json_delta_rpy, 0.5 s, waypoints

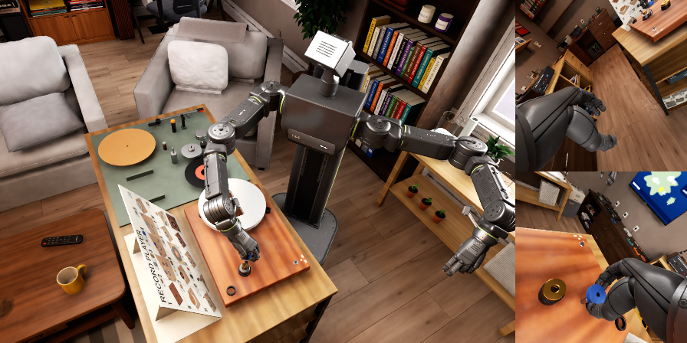R 628 -8 104, 0 0 -100, 8 100 0, 30, tips 13 18 104, 20 60 105, 5 60 105, -9 36 47, -18 35 43. L 401 567 175, 0 0 -100, -94 35 0, 43, tips 12 -12 104, 20 -67 105, 5 -67 105, -8 -34 56, -18 -33 50. Base. Camera 1131 220 1067, -63 -27 -73, -45 89 6

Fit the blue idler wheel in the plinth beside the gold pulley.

{"right": {"position": {"x": 1.8, "y": 1.1, "z": -6.3}, "rotation": {"roll": -0.1, "pitch": -0.4, "yaw": -0.2}, "grip": 0.19, "thumb": {"thumb_x": 0.9, "thumb_y": 10.3, "thumb_z": -1.5}, "index": {"index_x": -0.6, "index_y": -4.7, "index_z": -0.6}, "middle": {"middle_x": -0.2, "middle_y": -5.2, "middle_z": -2.1}, "ring": {"ring_x": 0.3, "ring_y": -0.2, "ring_z": 0.2}, "little": {"little_x": 0.6, "little_y": -1.0, "little_z": 0.8}}, "left": {"position": {"x": 0.0, "y": -1.2, "z": 0.6}, "rotation": {"roll": 0.0, "pitch": 0.1, "yaw": -0.8}, "thumb": {"thumb_x": 0.1, "thumb_y": 0.1, "thumb_z": 0.0}, "middle": {"middle_x": 0.0, "middle_y": 0.2, "middle_z": 0.0}, "little": {"little_x": 0.2, "little_y": 0.0, "little_z": 0.1}}, "base": {"forward": 0.1, "left": 0.1, "turn_left": 0.1}}
